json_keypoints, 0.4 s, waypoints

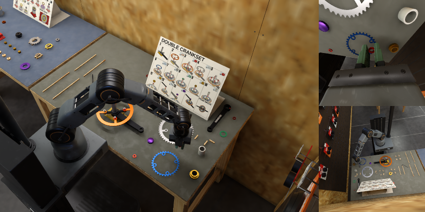R 362 -383 107, 0 -1 -100, 40 -92 1, 15. Base. Camera -281 -723 1273, 51 36 -78, 58 -82 0
{"arm": {"points": [361.9, -381.0, 226.6, 355.1, -366.6, 106.3, 369.1, -399.0, 106.9]}, "base": [0.0, 0.0, 0.000]}

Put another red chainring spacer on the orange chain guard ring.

{"arm": {"points": [354.1, -254.2, 262.9, 346.4, -248.4, 142.8, 361.5, -261.5, 142.9]}, "base": [0.1, 0.0, 0.000]}
